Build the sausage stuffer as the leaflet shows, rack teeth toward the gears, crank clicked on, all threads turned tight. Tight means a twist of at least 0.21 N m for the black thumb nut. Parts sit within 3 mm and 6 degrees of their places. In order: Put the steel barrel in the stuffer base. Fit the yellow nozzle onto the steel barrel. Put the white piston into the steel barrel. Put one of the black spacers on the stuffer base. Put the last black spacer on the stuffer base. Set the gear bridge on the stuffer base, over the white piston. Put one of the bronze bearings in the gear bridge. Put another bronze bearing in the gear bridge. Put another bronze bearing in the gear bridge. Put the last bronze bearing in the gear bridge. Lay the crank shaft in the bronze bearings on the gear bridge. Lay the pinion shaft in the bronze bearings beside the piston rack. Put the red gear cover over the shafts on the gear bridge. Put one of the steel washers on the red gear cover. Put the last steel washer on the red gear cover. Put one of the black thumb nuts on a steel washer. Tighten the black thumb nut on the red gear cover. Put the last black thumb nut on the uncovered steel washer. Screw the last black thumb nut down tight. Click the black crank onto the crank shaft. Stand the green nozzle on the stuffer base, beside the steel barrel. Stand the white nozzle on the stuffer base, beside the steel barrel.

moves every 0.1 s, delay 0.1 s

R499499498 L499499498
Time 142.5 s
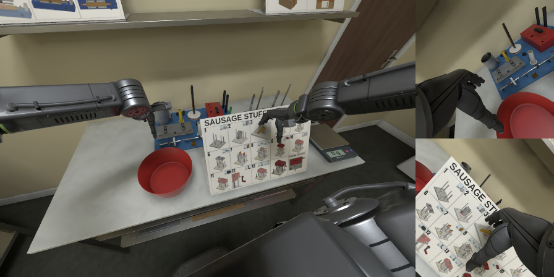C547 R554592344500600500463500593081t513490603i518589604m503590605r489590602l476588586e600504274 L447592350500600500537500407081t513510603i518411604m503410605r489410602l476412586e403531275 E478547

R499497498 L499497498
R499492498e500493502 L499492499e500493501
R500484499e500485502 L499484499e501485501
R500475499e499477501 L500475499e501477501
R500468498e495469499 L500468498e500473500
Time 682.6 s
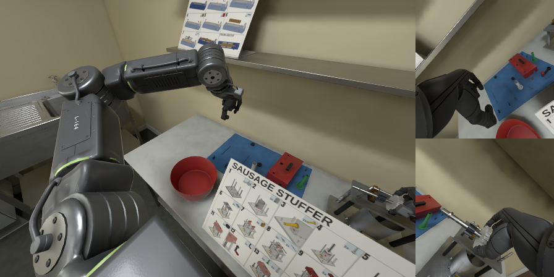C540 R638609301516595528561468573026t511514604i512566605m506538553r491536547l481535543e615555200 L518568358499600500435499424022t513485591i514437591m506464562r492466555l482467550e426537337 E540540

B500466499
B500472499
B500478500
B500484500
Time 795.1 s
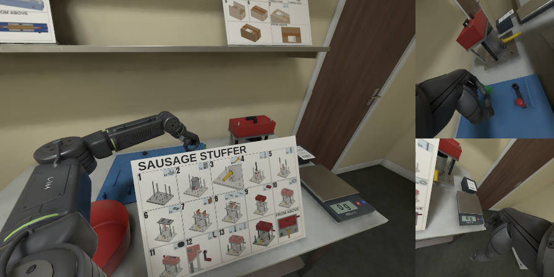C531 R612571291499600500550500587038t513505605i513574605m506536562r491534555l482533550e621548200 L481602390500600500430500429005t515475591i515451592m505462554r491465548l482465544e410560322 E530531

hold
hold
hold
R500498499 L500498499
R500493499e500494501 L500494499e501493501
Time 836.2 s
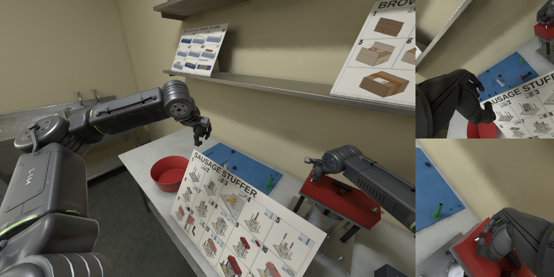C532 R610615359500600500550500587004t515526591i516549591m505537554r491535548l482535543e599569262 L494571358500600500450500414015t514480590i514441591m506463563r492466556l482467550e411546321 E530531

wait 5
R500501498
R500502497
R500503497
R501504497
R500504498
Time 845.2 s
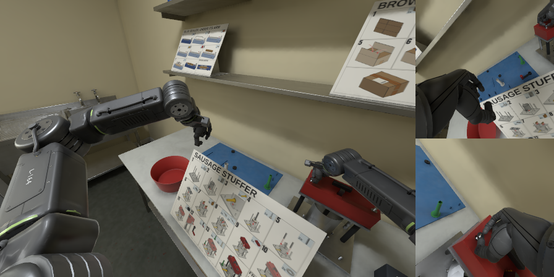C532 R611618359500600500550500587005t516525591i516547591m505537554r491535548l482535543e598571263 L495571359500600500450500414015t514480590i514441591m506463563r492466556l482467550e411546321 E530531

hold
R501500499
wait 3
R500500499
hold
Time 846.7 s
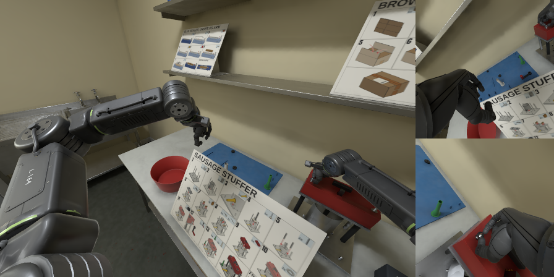C532 R612619358500600500550500587004t515525591i516547592m505537554r491535548l482535543e598571262 L494571358500600500450500414015t514480590i514441591m506463563r492466556l482467550e411546321 E530531

R500499501t500505498
hold
R499500500
R500500499
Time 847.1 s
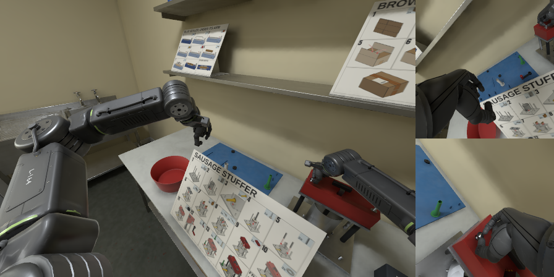C531 R612619359500600500550500587004t515525591i516547591m505537554r491535548l482535543e598571263 L495571359500600500450500414015t514480590i514441591m506463563r492466556l482467550e411546321 E530531

Ri500499499
hold
hold
hold
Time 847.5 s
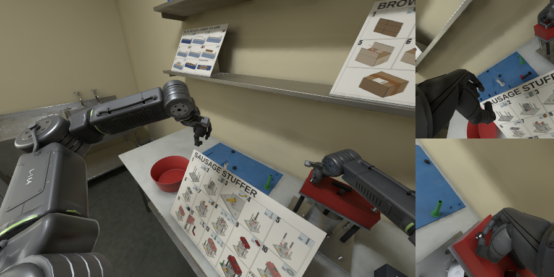C531 R612619359500600500550500587003t515525591i516545590m505537554r491535548l482535543e598571263 L495571359500600500450500414015t514480590i514441591m506463563r492466556l482467550e411546321 E530531

hold
R500500499
hold
hold
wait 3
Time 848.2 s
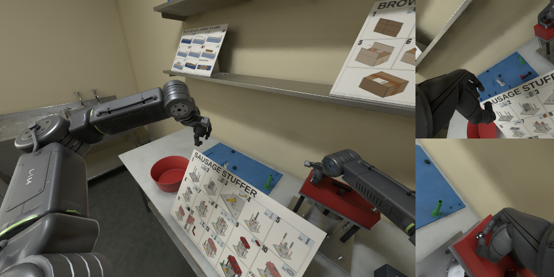C531 R611619359500600500550500587003t515526591i516545590m505537554r491535548l482535543e598571262 L495571359500600500450500414015t514480590i514441591m506463563r492466556l482467550e411546321 E530531

hold
R501500499
R501501499
R501503499
R501504499
R500505499
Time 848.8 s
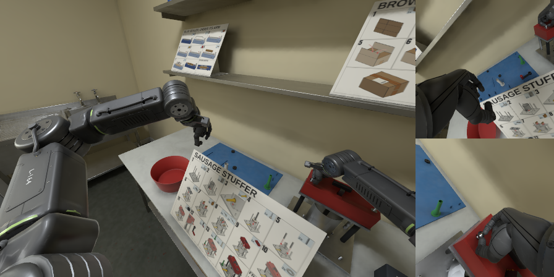C531 R612620358500600500550500587003t515526591i516545590m505537554r491535548l482535543e598572262 L495571359500600500450500414015t514480590i514441591m506463563r492466556l482467550e411546321 E530531

R500505500
R500506500
R501506499
R501506499
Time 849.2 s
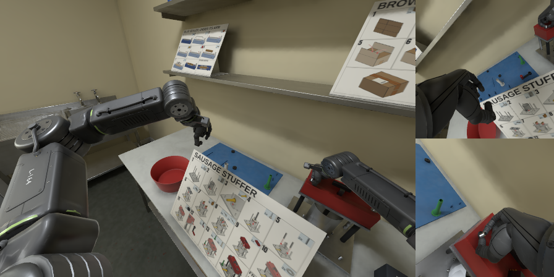C531 R612621359500600500550500587003t514526591i516545590m505537554r491535548l482535543e598572263 L495571359500600500450500414015t514480590i514441591m506463563r492466556l482467550e411546321 E530531

R500500499
hold
R501499500
hold
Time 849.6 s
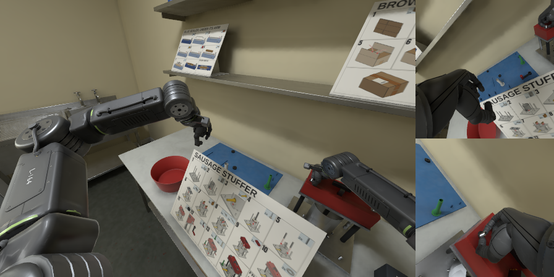C531 R612621359500600500550500587002t514526590i516545589m505537554r491535548l482535543e598573263 L495571359500600500450500414015t514480590i514441591m506463563r492466556l482467550e411546322 E530531

hold
hold
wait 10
Rt500502499i499503501m500500502r500500501l500500501
Rt500497500i499509502m500498503l501499503
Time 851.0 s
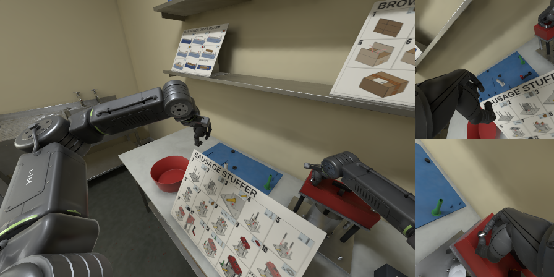C531 R612621359500600500550500587003t515526591i516545590m505537554r491535548l482535543e598573262 L495571359500600500450500414015t514480590i514441591m506463563r492466556l482467550e411546321 E530531

Rt499494501i498514502m500500505r500499505l501498505
Rt499493500i498512501m500500504l500499503
Ri499508500m500501505
Ri499505500r500500502l500500501
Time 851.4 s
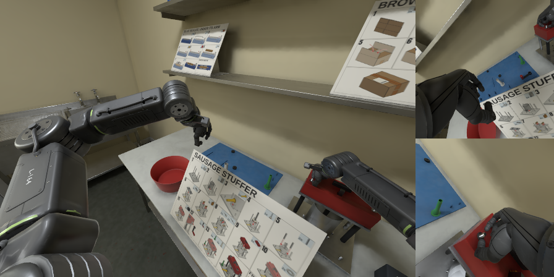C532 R612621359500600500550500587013t514521591i514557591m505536559r491534552l482533548e598572262 L494571358500600500450500414015t514480590i514441591m506463563r492466556l482467550e411546321 E530531

hold
Rr500500502l500500501
Rt500501500l500500501
Ri500501501
Rl501499501
Rt500503499i500498500m500500499
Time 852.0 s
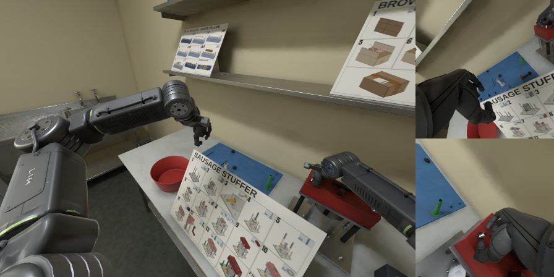C532 R612621358500600500550500587017t514519591i514561591m505537562r491534555l482533549e598572262 L494571358500600500450500414015t514480590i514441591m506463563r492466556l482467550e411546321 E530531

Rt500504499i500496499m500500497r500500498l501500498
R500500498t500499500i500499500m500500501r500500501l500500501
R500495498l500500501 Lt499505500i499495500
R499486497m500500502r500500501 Lt499508500i499492500
R499475494
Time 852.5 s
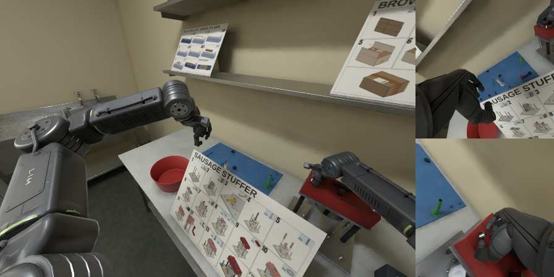C532 R611621358500600500550500587015t514520590i514559591m505537562r491534555l482533550e598572262 L494571358500600500450500414017t514481590i514440591m506463563r492466556l482467550e411546321 E530531

R500464485
R500458473
R500458459
R501460448
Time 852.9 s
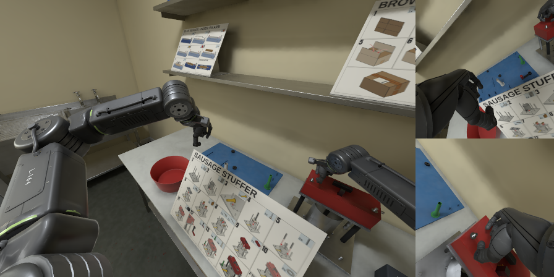C532 R611612355500600500550500587017t514519590i514560591m505537563r491534555l482533550e602569258 L494571358500600500450500414027t513488590i513433591m506463563r492466556l482467550e411546321 E530531

R501463441e534485452
R501464439e531476450
R501464439e526465448 Le501500501
R500465439e521459449
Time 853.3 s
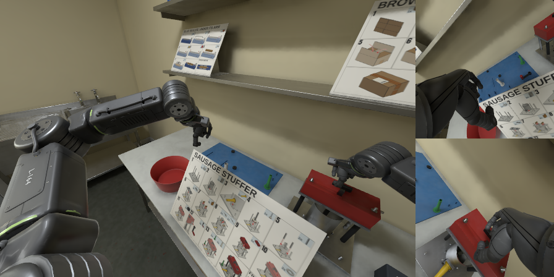C532 R611599339501600501550499587017t514519590i514560591m505537563r491534555l482533550e613564243 L494571358500600500450500414027t513488590i513433591m506463563r492466556l482467550e411546321 E530531

R500465438e517462446
R500465438e512466447
R500465438e508469446
R500465439e504472446
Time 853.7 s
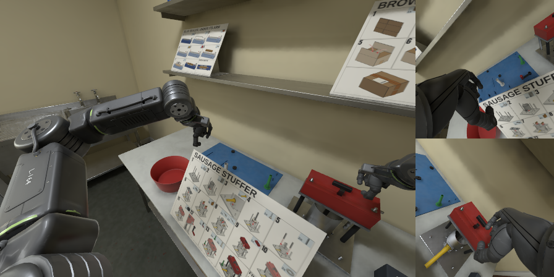C532 R612588320501600501550498587017t514519590i514560591m505537563r491534555l482533550e620552225 L494571358500600500450500414027t513488590i513433591m506463563r492466556l482467550e411546321 E530531

R500465439e500474446
R500467443e497478449
R499471450e496484454
R499478461e495488467
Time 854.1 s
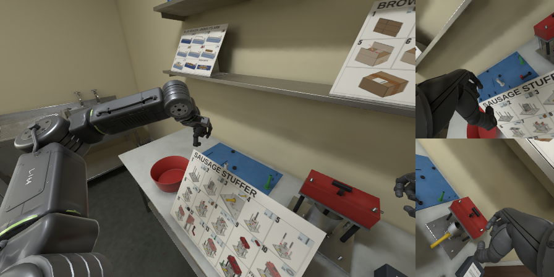C531 R612577301501600501550499587017t514519590i514560591m505537563r491534555l482533550e621543207 L494571359500600500450500414027t513488590i513433591m506463563r492466556l482467550e411546321 E530531

R499487476
hold
hold
hold
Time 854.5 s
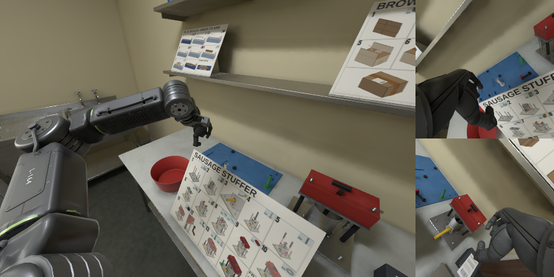C531 R612571291500600501550499587017t514519590i514560591m505537563r491534555l482533550e620540198 L495571359500600500450500414027t513488590i513433591m506463563r492466556l482467550e411546322 E530531

hold
hold
hold
R499499499
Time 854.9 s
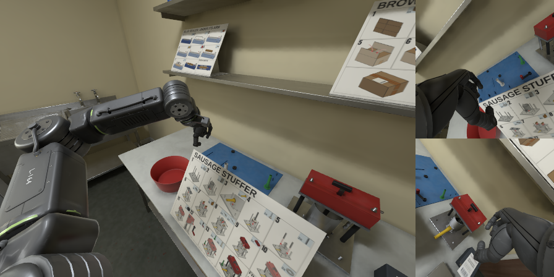C531 R612571291500600500550500587017t514519590i514560591m505537563r491534555l482533550e620540198 L495571359500600500450500414027t513488590i513433591m506463563r492466556l482467550e411546321 E530531

R499499499 L498499498
hold
hold
L499500499
hold
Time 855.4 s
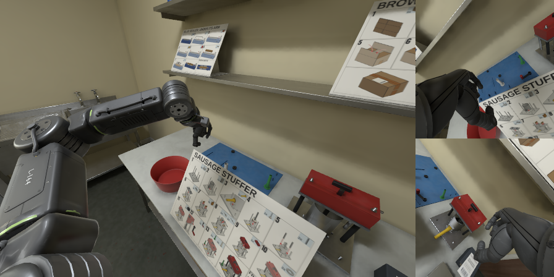C531 R612571291500600500550500587017t514519590i514560591m505537563r491534555l482533550e620540198 L494571358500600500450500414027t513488590i513433591m506463563r492466556l482467550e411546321 E530531

hold
B500503497
B501511485
B503523468
B505535453
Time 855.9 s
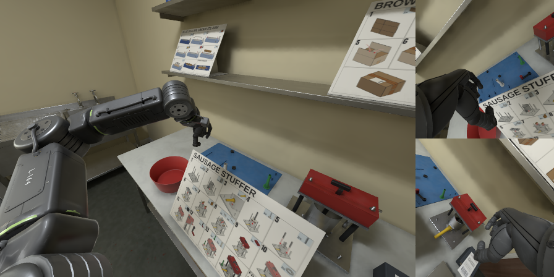C531 R611571291500600500550500587017t514519590i514560591m505537563r491534555l482533550e619540199 L494571359500600500450500414027t513488590i513433591m506463563r492466556l482467550e410546322 E530531

B506544441
B507549434
B508549433
B507546438
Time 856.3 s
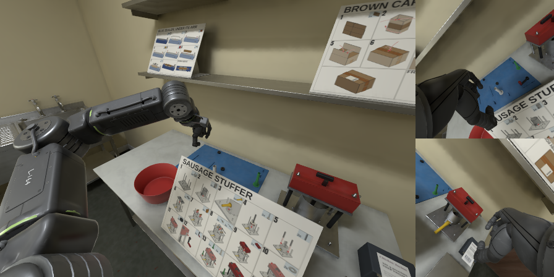C531 R611571291500600500550500587017t514519590i514560591m505537563r491534555l482533550e620540199 L494571359500600500450500414027t513488590i513433591m506463563r492466556l482467550e411547321 E530531

B506539448
L503498497 B504528461
B502515478
B500508489
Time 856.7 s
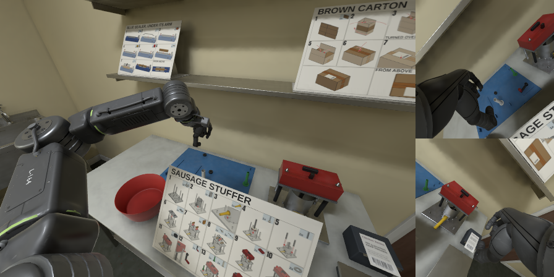C532 R612571291500600500550500587017t514519590i514560591m505537563r491534555l482533550e621540197 L495571358500600500450500414027t513488590i513433591m506463563r492466556l482467550e412546321 E530531

B497512484
B494524468
B492537451
B490546440
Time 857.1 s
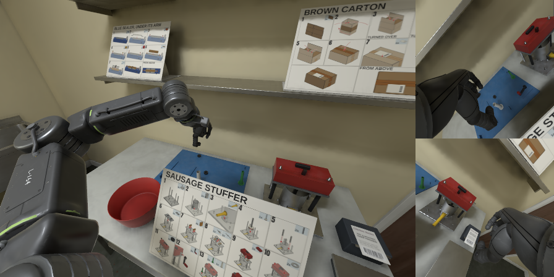C531 R611572291499600500550500587017t514519590i514560591m505537563r491534555l482533550e617540199 L494570358499600500450500414027t513488590i513433591m506463563r492466556l482467550e408546322 E530531

B490550434
B490550434
B491546439
B492538450
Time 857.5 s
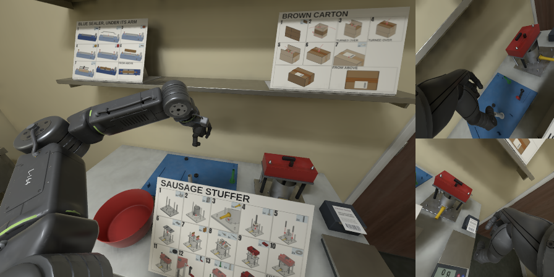C531 R612571291500600500550500587017t514519590i514560591m505537563r491534555l482533550e621540198 L495571359501600500450500414027t513488590i513433591m506463563r492466556l482467550e412546322 E530531

B494527464
B497514482
B497507489
B492511481
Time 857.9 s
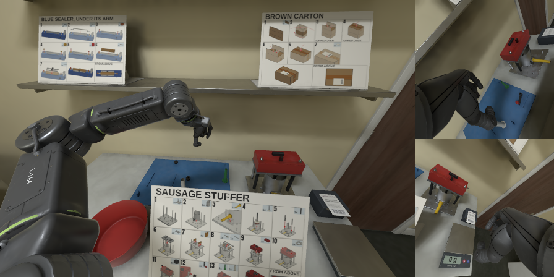C532 R612571291500600500550500587017t514519590i514560591m505537563r491534555l482533550e621540198 L495571359500600500450500414027t513488590i513433591m506463563r492466556l482467550e412546321 E530531

B486522464
B480532450
B477539439
B475543434
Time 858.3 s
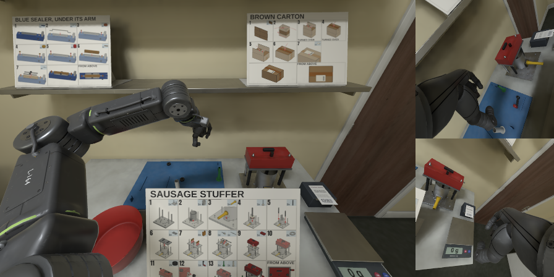C531 R611572291499600500550500587017t514519590i514560591m505537563r491534555l482533550e617540198 L493571358499600500450500414027t513488590i513433591m506463563r492466556l482467550e407546321 E530531

B475543434
B477539440
B481532450
B487522464
